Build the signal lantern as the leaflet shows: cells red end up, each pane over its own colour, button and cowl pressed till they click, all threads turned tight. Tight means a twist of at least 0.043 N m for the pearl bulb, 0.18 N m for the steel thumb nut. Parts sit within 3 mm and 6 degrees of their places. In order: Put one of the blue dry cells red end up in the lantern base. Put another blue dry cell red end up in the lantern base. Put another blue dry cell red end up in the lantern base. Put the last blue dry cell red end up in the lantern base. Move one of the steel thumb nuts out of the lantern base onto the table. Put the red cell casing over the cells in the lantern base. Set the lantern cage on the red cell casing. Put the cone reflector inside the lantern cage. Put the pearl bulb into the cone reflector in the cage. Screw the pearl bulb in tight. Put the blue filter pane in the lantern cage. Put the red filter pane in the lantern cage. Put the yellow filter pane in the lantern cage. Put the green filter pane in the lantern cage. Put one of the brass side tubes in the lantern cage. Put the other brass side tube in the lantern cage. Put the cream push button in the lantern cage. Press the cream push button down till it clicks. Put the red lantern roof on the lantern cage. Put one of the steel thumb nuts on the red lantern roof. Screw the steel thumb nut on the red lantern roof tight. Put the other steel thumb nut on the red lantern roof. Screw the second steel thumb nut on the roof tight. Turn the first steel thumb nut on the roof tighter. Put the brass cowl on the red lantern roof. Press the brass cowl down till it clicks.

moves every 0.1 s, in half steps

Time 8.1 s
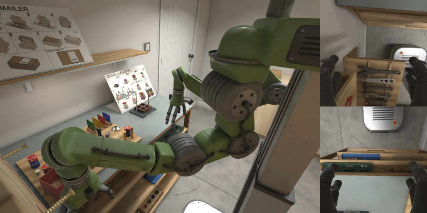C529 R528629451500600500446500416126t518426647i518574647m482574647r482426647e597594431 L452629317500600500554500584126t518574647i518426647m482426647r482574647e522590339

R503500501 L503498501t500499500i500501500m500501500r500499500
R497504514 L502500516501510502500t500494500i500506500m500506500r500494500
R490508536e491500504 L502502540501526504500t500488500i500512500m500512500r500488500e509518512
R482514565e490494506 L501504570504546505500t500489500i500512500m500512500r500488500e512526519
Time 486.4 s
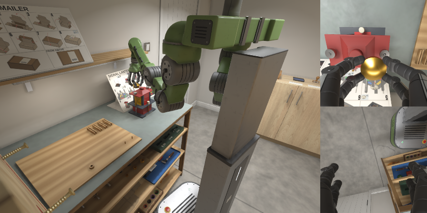C529 R632638523500600500424500435126t518426647i518574647m482574647r482426647e594600461 L465602516499600500443499418032t519524646i518476646m482476646r482524646e497566450

L534496544
L516512521
L505514504
hold
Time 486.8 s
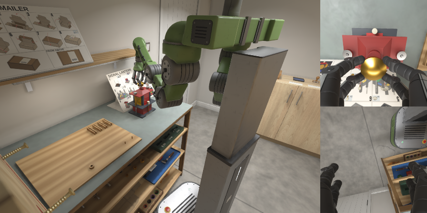C529 R632638524500600500424500435126t518426647i518574647m482574647r482426647e594600461 L470603523500600500443500418032t519524646i518476646m482476646r482524646e498566455

hold
hold
hold
hold
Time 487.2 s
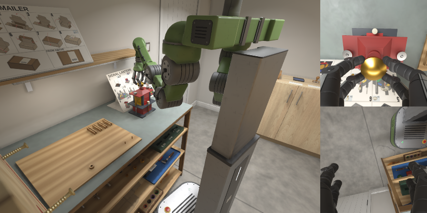C529 R632638523500600500424500435126t518426647i518574647m482574647r482426647e594600461 L470603522500600500443500418032t519524646i518476646m482476646r482524646e498566455

L498500497
L496500495
hold
hold
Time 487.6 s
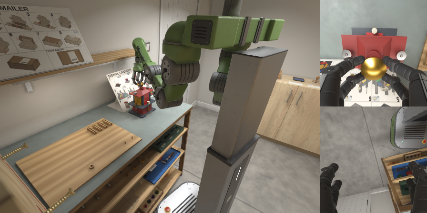C529 R632638523500600500424500435126t518426647i518574647m482574647r482426647e594600461 L469604522500600500443500418032t519524646i518476646m482476646r482524646e497566455

hold
L502498496
L505500494
L507502492
L508502491
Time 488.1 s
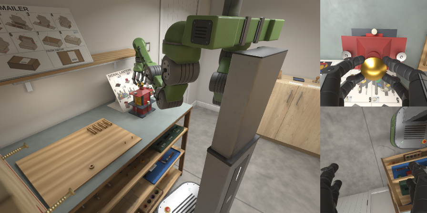C529 R632638523500600500424500435126t518426647i518574647m482574647r482426647e594600461 L470604522500600500443500418032t519524646i518476646m482476646r482524646e498567454

L510502490
L510504490499500498500
L508506491
L505506496
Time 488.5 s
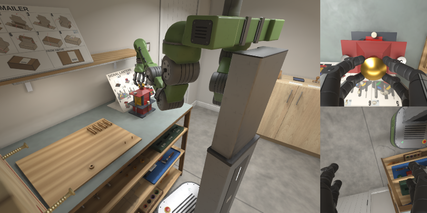C529 R632638523500600500424500435126t518426647i518574647m482574647r482426647e594600461 L472605520500600500443500418032t519524646i518476646m482476646r482524646e499568453

L502510496
L500510497
L500510497
L500510497
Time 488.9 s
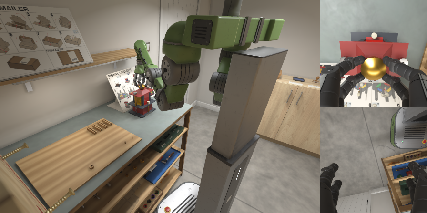C529 R632638523500600500424500435126t518426647i518574647m482574647r482426647e594600461 L472607521500600500443500418032t519524646i518476646m482476646r482524646e499569453

L500510497
L500506497
hold
hold
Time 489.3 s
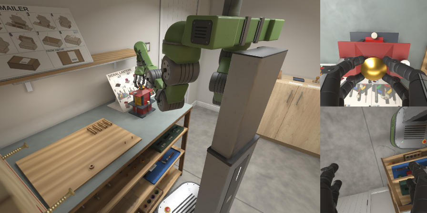C529 R632638523500600500424500435126t518426647i518574647m482574647r482426647e594600461 L472609520500600500443500418032t519524646i518476646m482476646r482524646e499571453

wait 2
L500496497t500493498i500511497m500512497r500489497
Lt500498499i500504499m500504499r500496499e501486494
Lt500501500i500499500m500499500r500501500
Lt500501500i500499500m500499500r500501500
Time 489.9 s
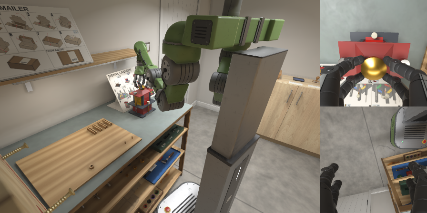C529 R632638523500600500424500435126t518426647i518574647m482574647r482426647e594600461 L472609521500600500443500418034t519525647i518475646m482474646r482526646e499570452

Lt500502500i500498500m500498500r500501500
Lt500502500i500498500m500498500r500502500
Lt500505500i500495500m500495500r500504500
L500496497r500505500
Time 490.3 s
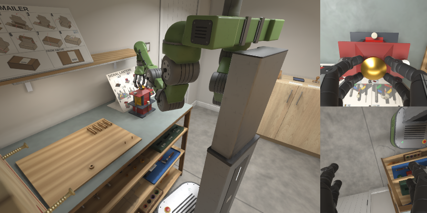C529 R632638523500600500424500435126t518426647i518574647m482574647r482426647e594600461 L472609521500600500443500418041t519529647i518472647m482471647r482529646e499570453

L500486497m500497500r500503500
L500476497
L494472499
L488478504
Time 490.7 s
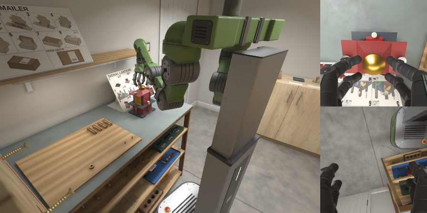C529 R632638523500600500424500435126t518426647i518574647m482574647r482426647e594600461 L471604521500600500443500418045t519531647i518469647m482469647r482531646e499567453

Re500502500 L482484509e489480511
L480492510e487486513
L485496507e490494507
Le497500502
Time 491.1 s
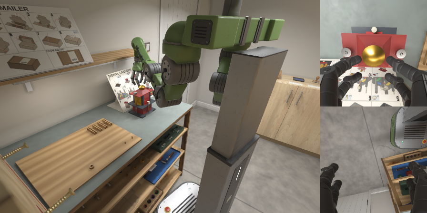C529 R632638524500600500424500434126t518426647i518574647m482574647r482426647e594601461 L468603523501600499443500418045t519531647i518469647m482469647r482531646e497564455

L500496497
hold
Lt500497500i500503500m500503500r500497500
Lt500495500i500505500m500505500r500495500
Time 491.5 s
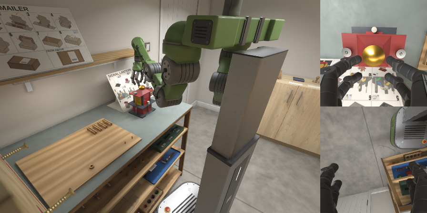C529 R632638523500600500424500435126t518426647i518574647m482574647r482426647e594600461 L468603523500600500443500418043t519529647i518470647m482470647r482530647e497564455

Lt500495500
Lt500495500i500505500m500505500r500495500
Lt500495500i500505500m500505500r500495500
Lt500495500i500505500m500505500r500495500
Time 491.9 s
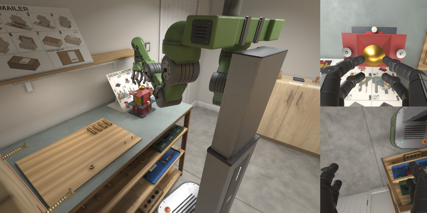C529 R632638523500600500424500435126t518426647i518574647m482574647r482426647e594600461 L468603523500600500443500418030t519523647i518476647m482476647r482524646e497564455

Lt500495500i500505500m500505500r500495500
Lt500495500i500505500m500505500r500495500
Lt500495500i500505500m500505500r500495500
Lt500495500i500505500m500505500r500495500
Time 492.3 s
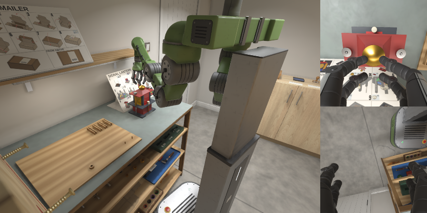C529 R632638523500600500424500435126t518426647i518574647m482574647r482426647e594600461 L468603523500600500443500418019t519517647i518482647m482482647r482518646e497564455

Lt500495500i500505500m500505500r500495500
Lt500495500i500505500m500505500r500495500
Lt500495500i500505500m500505500r500495500
Lt500495500i500505500m500505500r500495500
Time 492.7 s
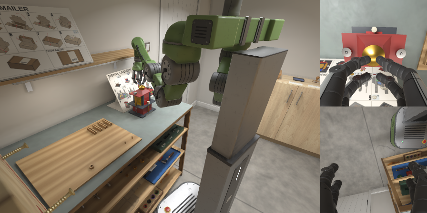C529 R632638523500600500424500435126t518426647i518574647m482574647r482426647e594600461 L468603523500600500443500418007t519510647i518488647m482488647r482512647e497564455

Lt500495500i500505500m500505500r500495500
Lt500495500i500505500m500505500r500495500
Lt500496500i500505500m500505500r500495500
L500502497503502500500t500499500i500503500m500503500r500497500
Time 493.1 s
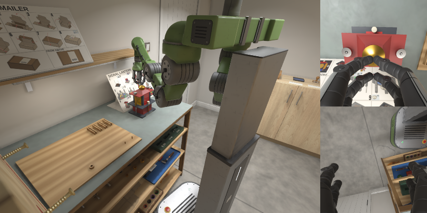C529 R632638523500600500424500435126t518426647i518574647m482574647r482426647e594600461 L468603523500600500443500418000t519506647i518492647m482493647r482507647e497564455

L503504498t500493497i500510496m500510496r500491496
L502506496t500490496i500514494m500513494r500487494
L500508497t500489495i500514493m500513493r500487493
L500512497t500491496i500513494r500488495
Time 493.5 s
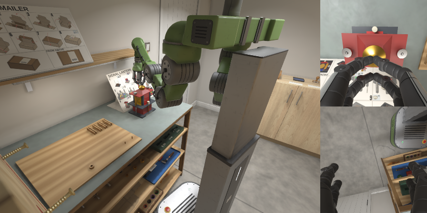C529 R632638523500600500424500435126t518426647i518574647m482574647r482426647e594600461 L468603523500600501443501418000t519504647i518493647m482495646r482506646e497565455

L500516497t500483490i500525485m500524486r500476486
L500520497t500476485i500534477m500533478r500467478
L500524497m500532478
L500528497
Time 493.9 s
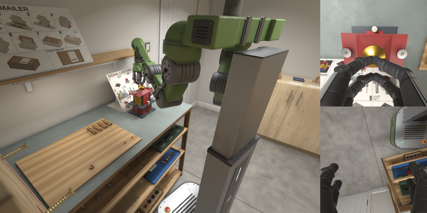C529 R632638523500600500424500435126t518426647i518574647m482574647r482426647e594600461 L468604523500600501443501418000t519504646i518494646m482495646r482505646e497566455

L502530499
hold
L502530499
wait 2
L502514499t500482489i500528483m500527483r500473483
